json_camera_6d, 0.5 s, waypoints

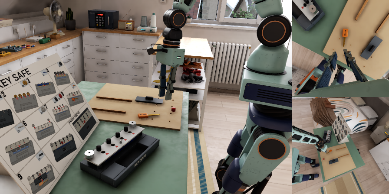R 77 -16 955, -9 93 35, -57 -33 75, 29. Base. Camera 476, 5 -92 -40
{"arm": {"position": [0.077, -0.016, 0.955], "rotation": [-0.816, 0.133, -0.562, -0.571, -0.335, 0.749], "gripper": 0.029}, "base": [0.000, 0.000, 0.000]}

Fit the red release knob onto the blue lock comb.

{"arm": {"position": [0.119, 0.003, 1.029], "rotation": [-0.885, 0.146, -0.443, -0.464, -0.382, 0.799], "gripper": 0.029}, "base": [0.000, 0.000, 0.000]}
